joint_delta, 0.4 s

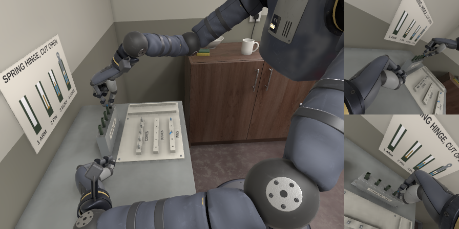R joints 48 18 -53 92 15 -82 52, 627 -71 126, 9 0 -100, 100 -3 9, 0, tips 15 35 125, 17 53 126, 6 44 72, -10 40 64, -22 39 59. L joints 44 30 -51 46 135 -63 -26, 592 139 68, -37 -86 -34, -92 40 0, 0, tips 14 -39 123, 22 -48 125, 4 -49 125, -12 -51 122, -28 -53 110. Torso joints 789. Base. Camera 436 547 499, -4 -81 -58, -100 7 -3

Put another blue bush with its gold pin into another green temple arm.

R500500500500500500500506t500498500i498509499m500500502r500500502l500500501 Lt501497500i500498500m500500499r500500500l500500500 B500500500
